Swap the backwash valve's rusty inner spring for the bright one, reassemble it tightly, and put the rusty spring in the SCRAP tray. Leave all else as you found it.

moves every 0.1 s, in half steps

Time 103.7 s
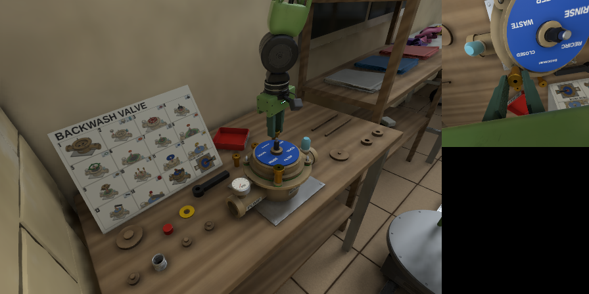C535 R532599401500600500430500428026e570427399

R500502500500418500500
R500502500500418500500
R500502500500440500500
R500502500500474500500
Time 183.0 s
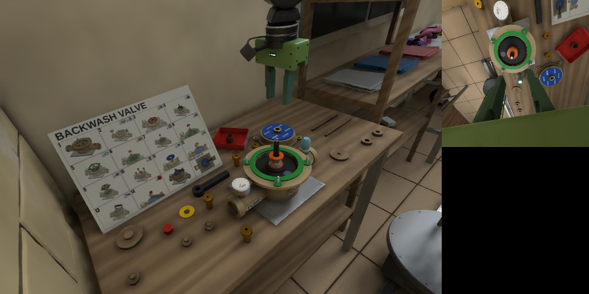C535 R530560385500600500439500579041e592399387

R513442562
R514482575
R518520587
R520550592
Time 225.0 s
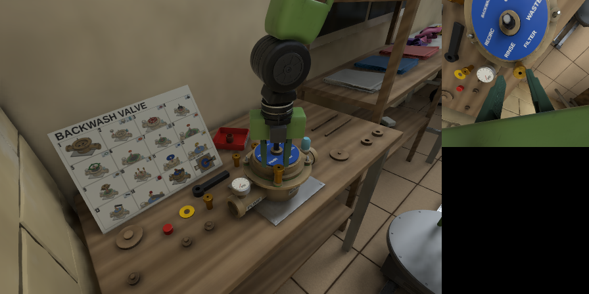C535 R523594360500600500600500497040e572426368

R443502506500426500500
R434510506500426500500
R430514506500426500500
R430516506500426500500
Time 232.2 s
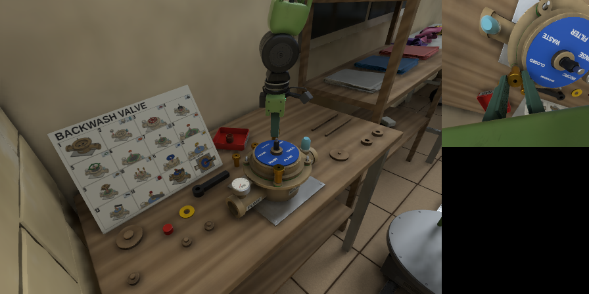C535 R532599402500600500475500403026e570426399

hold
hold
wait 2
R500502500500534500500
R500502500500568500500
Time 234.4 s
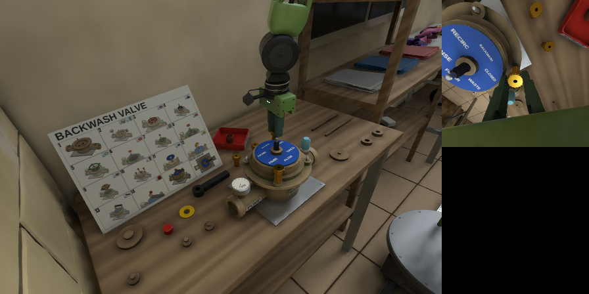C535 R532599402500600500469500595026e570427399

R500502500500584500500
R500502500500584500500
R500502500500582500500
R500502500500582500500
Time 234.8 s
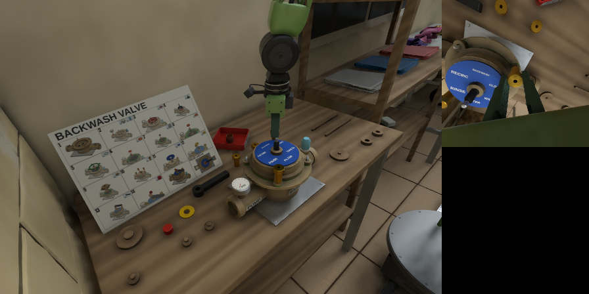C535 R532599401500600500531500595026e570427399

R500502500500584500500
R500502500500584500500
R500502500500582500500
R500502500500582500500
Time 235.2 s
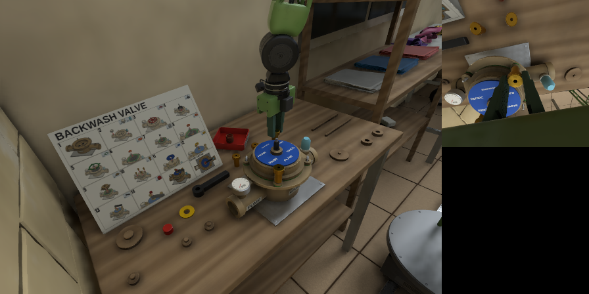C535 R532599401500600500580500560026e570427399

R500502500500584500500
R500502500500584500500
R500502500500582500500
R501502502500582500500
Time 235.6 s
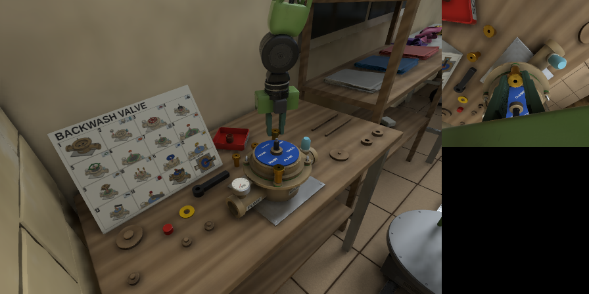C535 R532599401500600500600500502026e570427399

R501502502500582500500
R500502500500584500500
R500502500500584500500
R500502500500582500500
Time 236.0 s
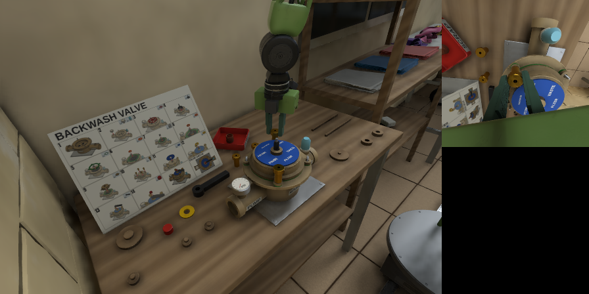C535 R532599401500600500582500443026e570427399

R501502502500582500500
R501502502500582500500
R501502502500582500500
R500502500500572500500
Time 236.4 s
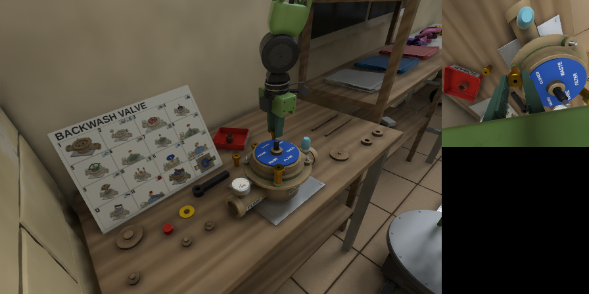C535 R532599401500600500534500406026e570427399

R500502500500542500500
hold
hold
R500500500
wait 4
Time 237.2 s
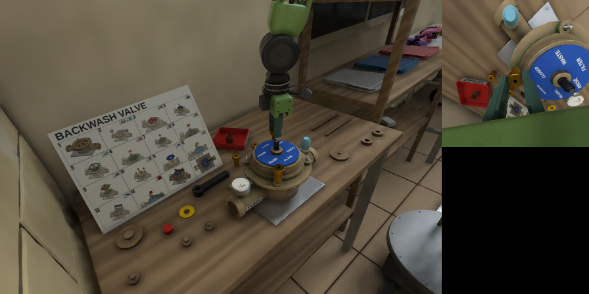C535 R532599401500600500516500401026e570427399

R500500500500466500510
R502502499500432500508
R502502499500420500500
R500500500500418500500
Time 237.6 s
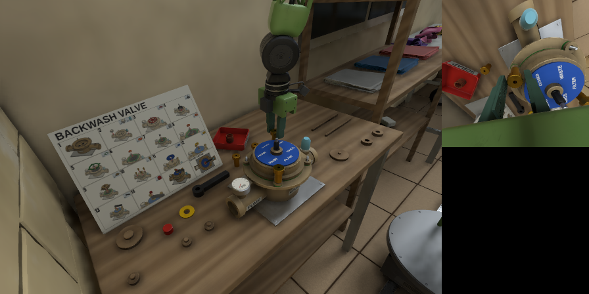C535 R532600401500600500554500416034e570427399

R500500500500418500500
R500500500500418500500
R500500500500418500500
R500500500500418500500
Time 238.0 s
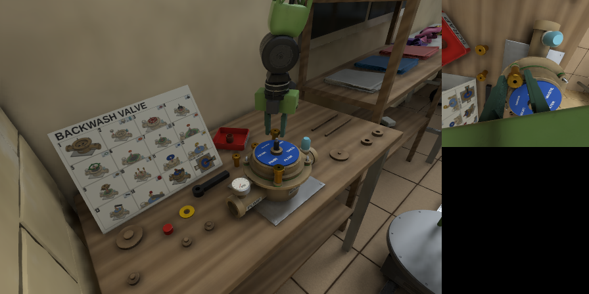C535 R532600401500600500593500463034e570427399

R500500500500418500500
R500500500500418500500
R500500500500418500500
R500500500500420500500
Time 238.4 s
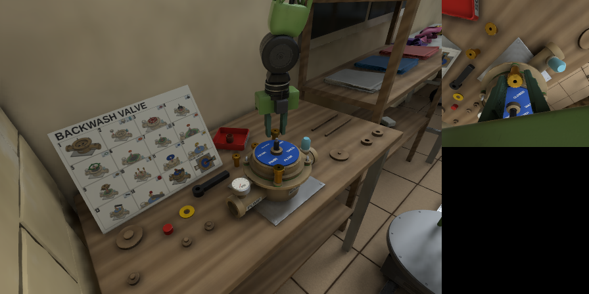C535 R532599401500600500597500524034e570427399

R500500500500420500500
R500500500500418500500
R500500500500418500500
R500500500500418500500
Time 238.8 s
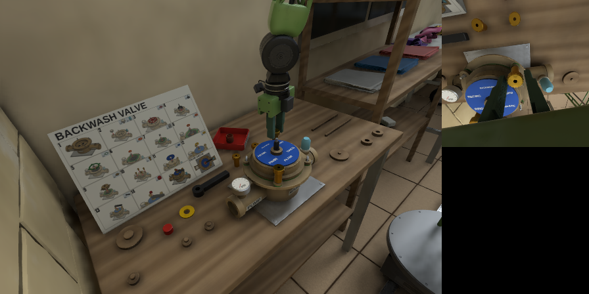C535 R532599401500600500565500576034e570427399

R500500500500418500500
R500500500500418500500
R500500500500418500500
R500500500500418500500
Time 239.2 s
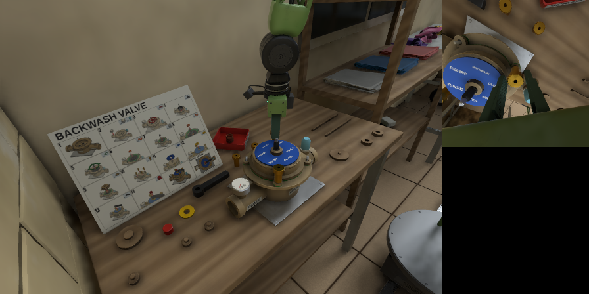C535 R532599401500600500509500600034e570427399

R500500500500418500500
R500500500500420500500
R500500500500420500500
R500500500500418500500
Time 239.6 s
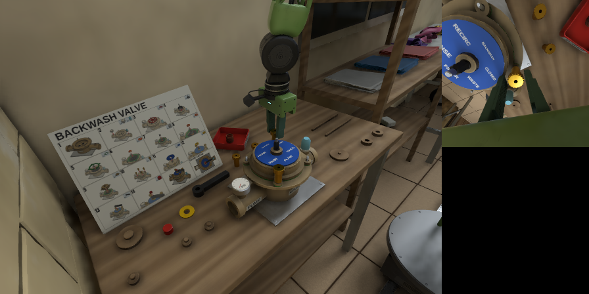C535 R532599401500600500450500586034e570427399

R500500500500418500500
R500500500500418500500
R500500500500418500500
R500500500500418500500
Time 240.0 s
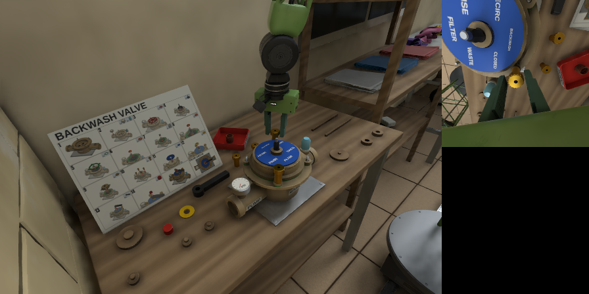C535 R532599401500600500409500540034e570427399

R500500500500418500500
R500500500500418500500
R500500500500420500500
R500500500500420500487
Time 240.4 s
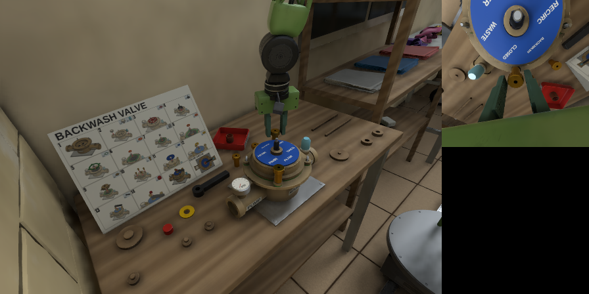C535 R532599401500600500402500480034e570427399

R500500500500462500500
R500500500500528500500
R500500500500570500500
R500500500500582500500
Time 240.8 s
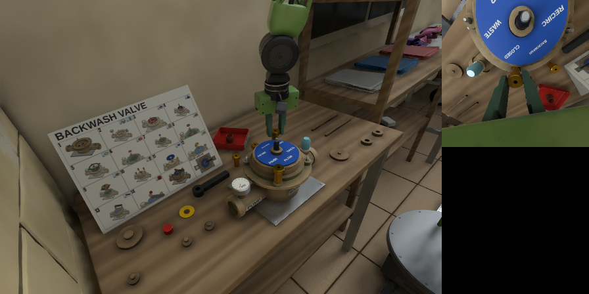C535 R532599401500600500401500487026e570427399

R500500500500582500492
R500500500500582500500
R501500502500582500500
R501500502500582500500
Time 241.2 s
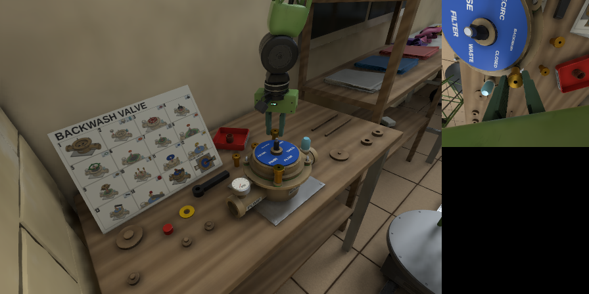C535 R532600401500600500412500547026e570427399

R500500500500582500500
R502500499500580500500
R502500499500580500500
R503500501500582500500
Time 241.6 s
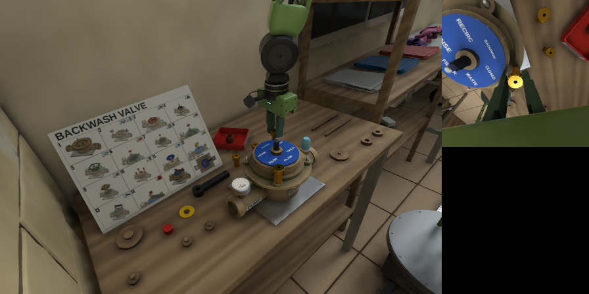C535 R532600401500600500455500590026e570427399

R503500501500582500500
R502500499502582499500
R502500499502582499500
R502500499500582500500
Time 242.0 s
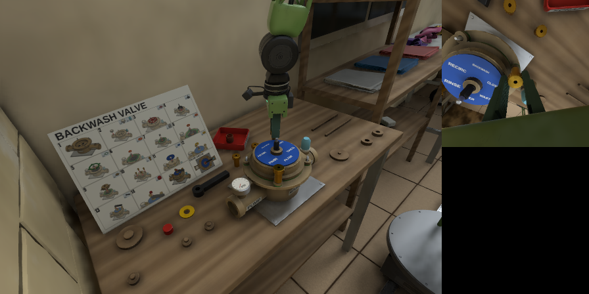C535 R532600402500600500516500599026e570427399

R502500499500582500500
R502500499500582500500
R502500499500582500500
R502500499500582500500
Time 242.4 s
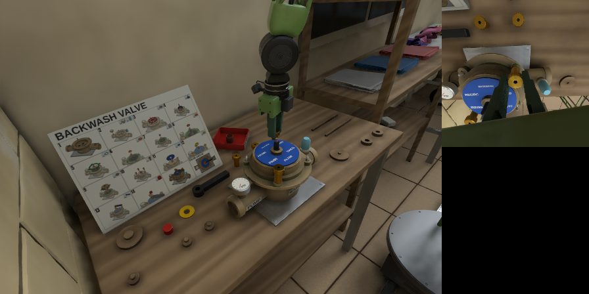C535 R532600402500600500571500571026e570427399

R502500499500582500500
R501500497500582500500
R501500497500582500500
R501500497500582500500
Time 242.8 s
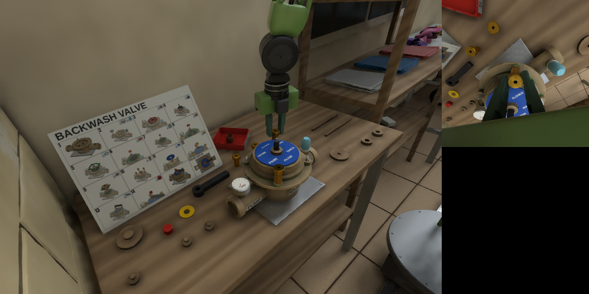C535 R532600402500600500599500516026e570427399

R501500497500582500500
R501500497500580500500
R501500497500580500500
R501500497500582500500
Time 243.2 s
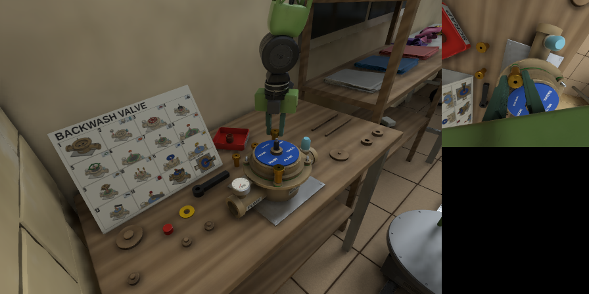C535 R532600402500600500590500457026e570427399

R499500498500582500500
R499500498500582500500
R499500498500582500500
R499500498500582500500
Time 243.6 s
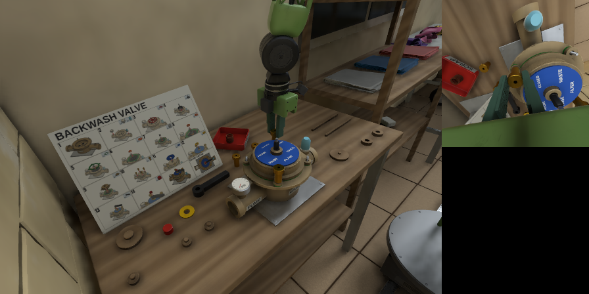C535 R532600402500600500548500412026e570427399

R499498498500572500500
R499498498500540500500
R499498498500512500500
hold
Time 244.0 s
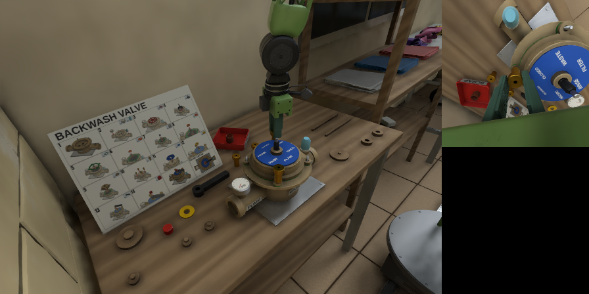C535 R532600402500600500516500401026e570427399

hold
R499498498500464500510
R499498498500430500508
R500500500500418500500
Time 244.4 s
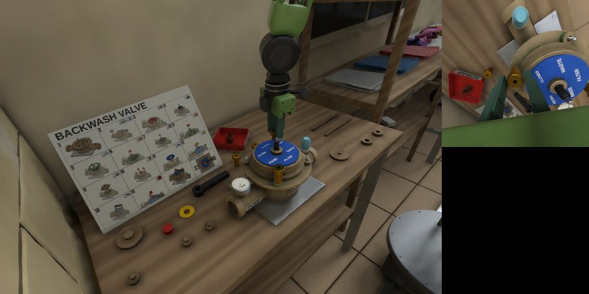C535 R532599401500600500540500408034e570427399

R500502500500418500500
R500500500500418500500
R500500500500418500500
R500500500500418500500
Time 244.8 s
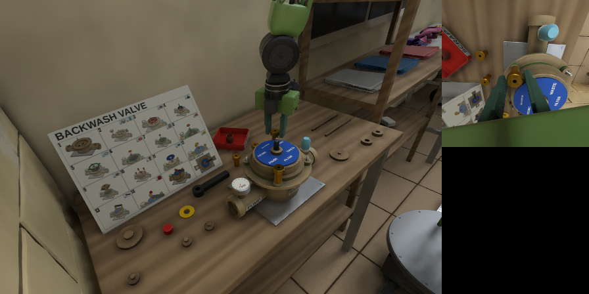C535 R532600401500600500586500449034e570427399

R500500500500418500500
R500500500500418500500
R500500500500418500500
R500500500500420500500
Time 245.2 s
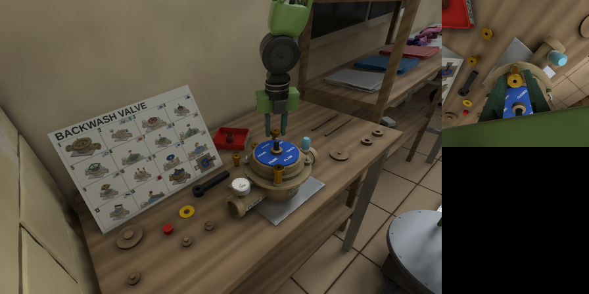C535 R532600401500600500600500509034e570427399

R500500500500420500500
R500500500500418500500
R500500500499418498500
R500500500500418500500
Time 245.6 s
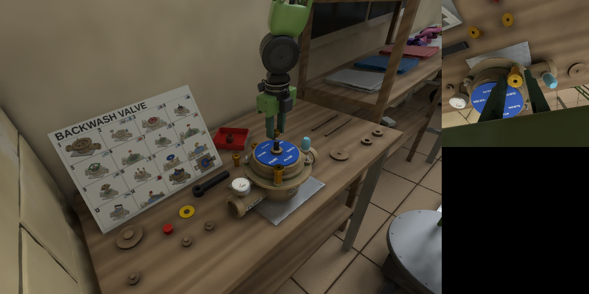C535 R532600401500600500576500565034e570427399

R500500500500418500500
R500500500500418500500
R500500500500418500500
R500500500500418500500
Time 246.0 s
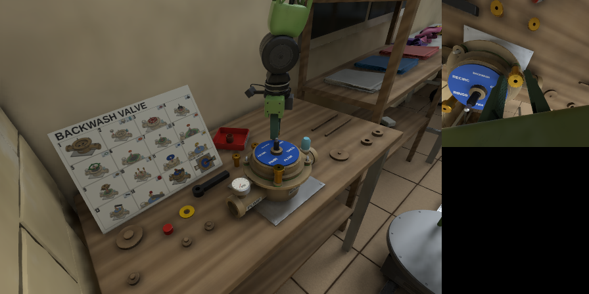C535 R532600401500600500524500597034e570427399

R500500500500420500500
R500500500500420500500
R500500500500418500500
R500500500500418500500
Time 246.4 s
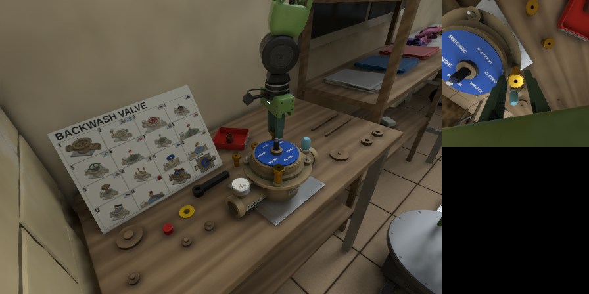C535 R532600401500600500463500593034e570427399

R500500500500418500500
R500500500500418500500
R500500500500418500500
R500500500500418500500
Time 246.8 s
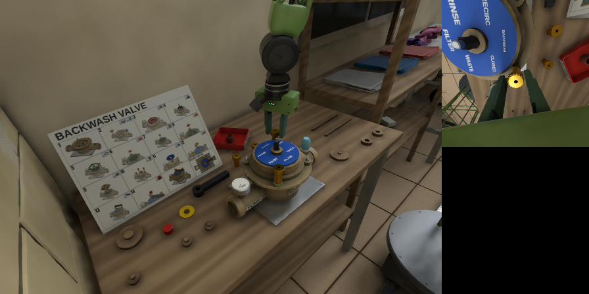C535 R532600401500600500416500554034e570427399

R500500500500418500500
R500500500500420500500
R500500500500420500500
R500500500500418500500
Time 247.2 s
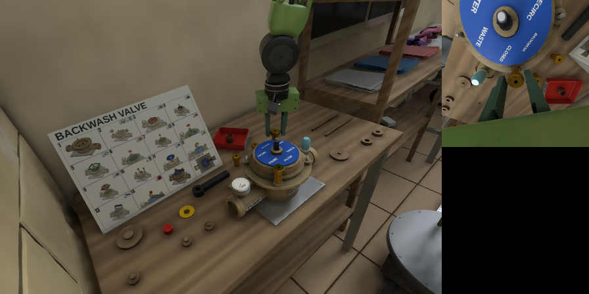C535 R532600401500600500400500496034e570427399

R500500500500418500487
R500500500500462500500
R500500500500528500500
R500500500500570500500
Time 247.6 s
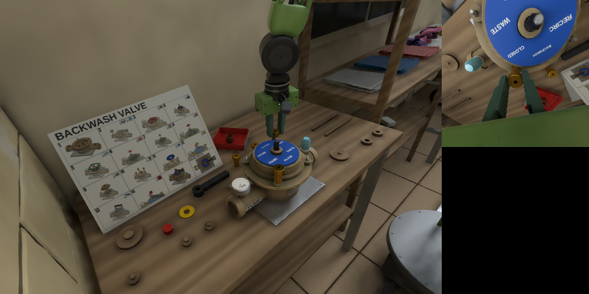C535 R532600401500600500404500472026e570427399

R500500500500582500500
R501500502500582500492
R501500502500582500500
R501500502500582500500
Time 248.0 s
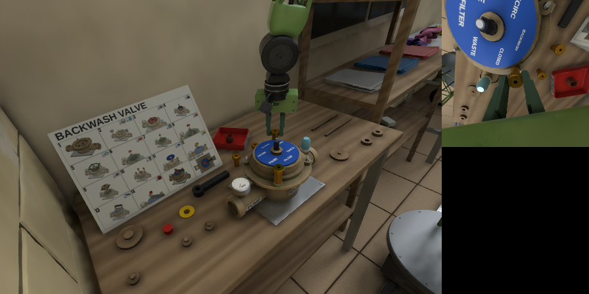C535 R532600401500600500406500533026e570427399

R500500500500582500500
R502500499500582500500
R503500501500582500500
R503500501500582500500
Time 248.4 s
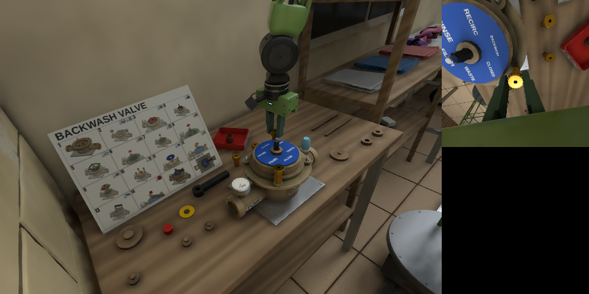C535 R532600401500600500443500582026e570427399

R503500501500580500500
R503500501500580500500
R502498499500582500500
R502498499499582498500
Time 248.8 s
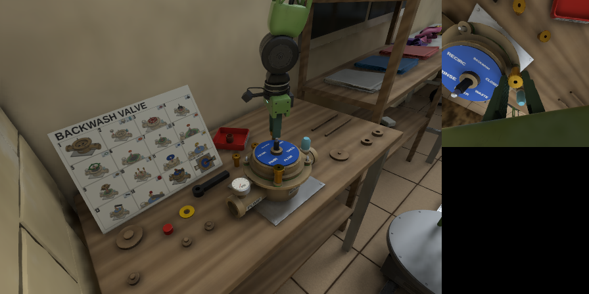C535 R532600401499600500501500600026e570427399

R502498499499582498500
R502498499500582500500
R502498499500582500500
R502498499500582500500
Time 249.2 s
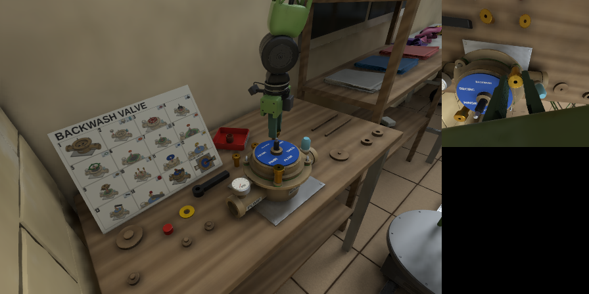C535 R532600402500600500559500581026e570427400

R502498499500582500500
R502498499500582500500
R501498497500582500500
R501498497500582500500
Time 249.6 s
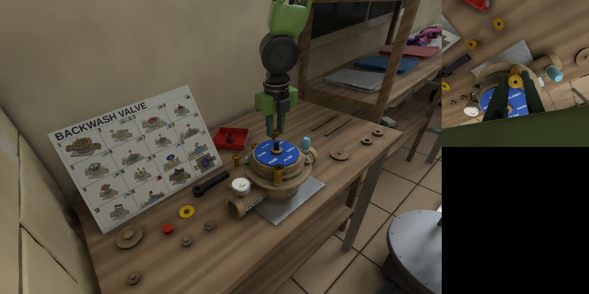C535 R532600402500600500595500532026e570427399

R501498497500582500500
R501498497500582500500
R501498497500580500500
R501498497500580500500
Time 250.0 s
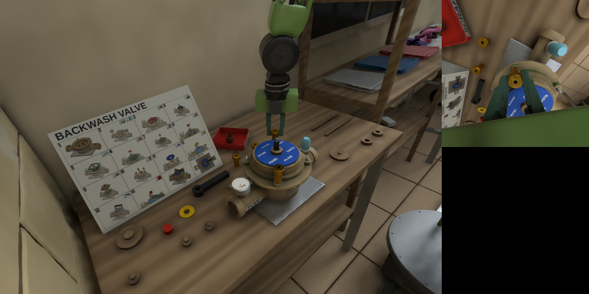C535 R532600402500600500596500471026e570427399

R501498497500582500500
R499498498500582500500
R499498498500582500500
R499498498500582500500
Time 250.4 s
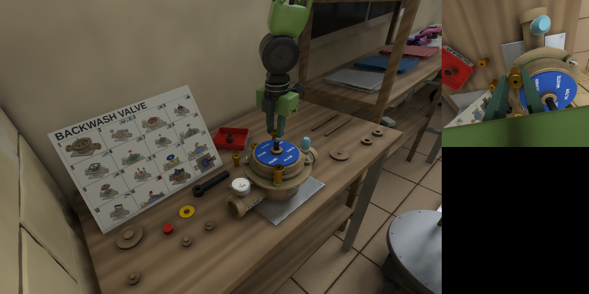C535 R532600402500600500561500420026e570427399

R499498498500582500500
R499498498500570500500
R499498498500540500500
hold
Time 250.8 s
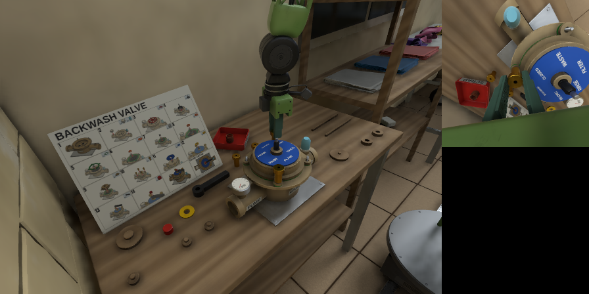C535 R532600402500600500517500401026e570427399

hold
R499498498500464500510
R499498498500430500508
R499498498500418500500
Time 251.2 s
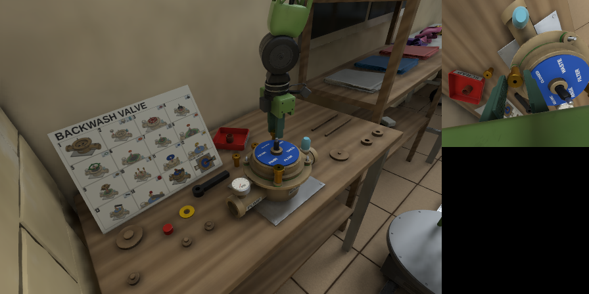C535 R532600401500600500540500408034e570427399

R500500500500418500500
R500500500498418501500
R500500500498418501500
R501500502500418500500
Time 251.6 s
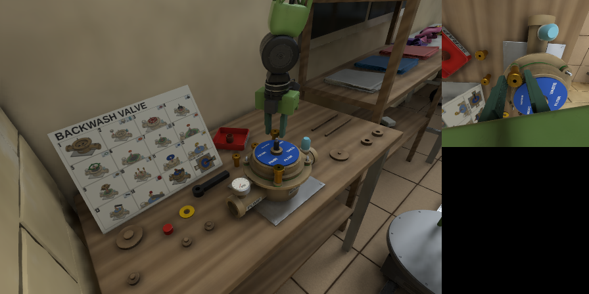C535 R532600401500600500586500449034e570427399

R500500500500418500500
R500500500500418500500
R500500500500418500500
R500500500500418500500
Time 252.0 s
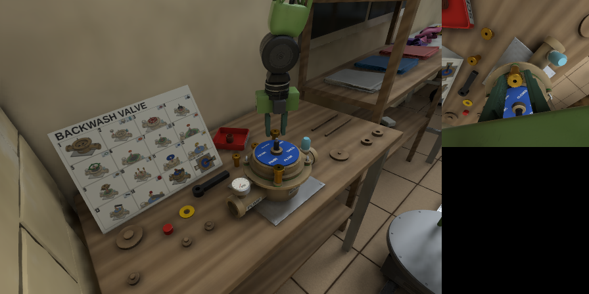C535 R532600401500600500600500509034e570427399

R500500500500418500500
R500500500500420500500
R500500500500420500500
R500500500500418500500
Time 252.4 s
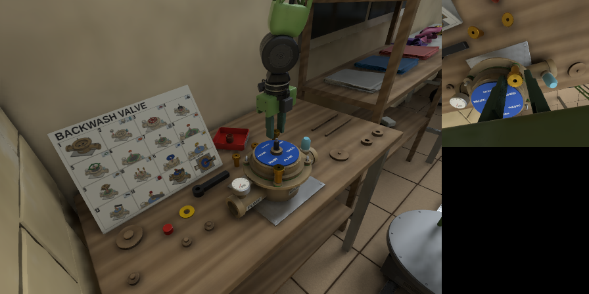C535 R532600401500600500576500565034e570427399

R500500500500418500500
R500500500500418500500
R500500500500418500500
R500500500500418500500
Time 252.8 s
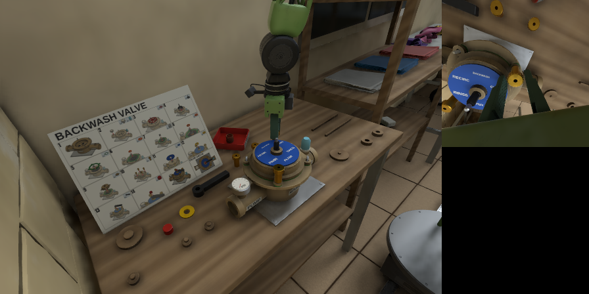C535 R532600401500600500524500597034e570427399

R500500500500418500500
R500500500500418500500
R500500500500418500500
R500500500500420500500
